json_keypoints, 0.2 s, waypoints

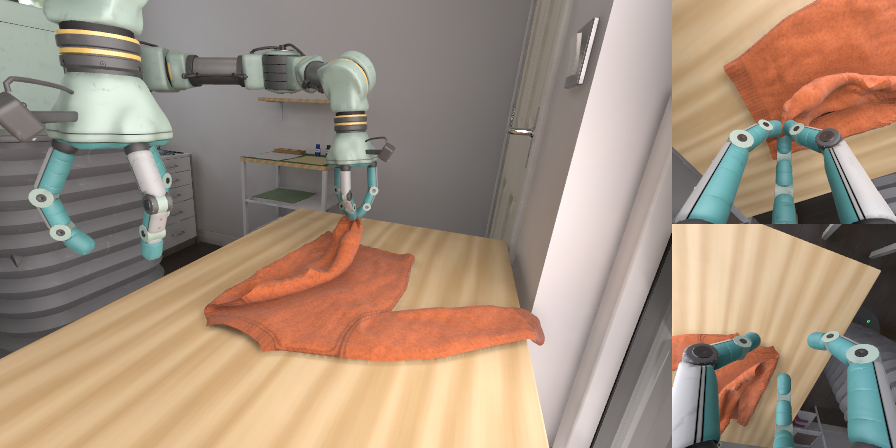R 549 -161 921, 0 0 -100, -98 17 0, 61, tips 0 -39 146, 33 19 146, -33 19 146. L 636 227 865, 11 0 -99, 7 -100 1, 1, tips 0 7 147, 6 -6 148, -9 -5 147. Base. Camera 869 -364 1050, -39 86 -32, 90 43 5
{"right": {"points": [548.8, -160.7, 1040.9, 589.0, -167.8, 921.0, 509.2, -153.7, 920.8], "thumb": [0.0, -38.6, 146.2], "index": [33.2, 19.5, 146.2], "middle": [-33.2, 19.3, 146.1]}, "left": {"points": [622.5, 226.9, 984.2, 636.3, 216.1, 865.0, 634.9, 237.3, 864.8], "thumb": [0.0, 7.2, 147.1], "index": [6.4, -5.7, 147.8], "middle": [-9.0, -4.9, 146.9]}, "base": [0.0, 0.0, 0.000]}

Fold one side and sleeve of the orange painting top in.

{"right": {"points": [548.9, -161.2, 1040.8, 589.3, -168.3, 920.9, 509.1, -154.1, 920.7], "thumb": [0.0, -38.9, 146.3], "index": [33.8, 19.9, 146.0], "middle": [-33.1, 19.3, 146.2]}, "left": {"points": [602.8, 243.3, 950.3, 612.0, 212.9, 830.7, 611.1, 273.8, 830.6], "thumb": [0.0, -22.2, 126.3], "index": [-29.5, 17.2, 113.0], "middle": [25.3, 14.3, 116.1]}}
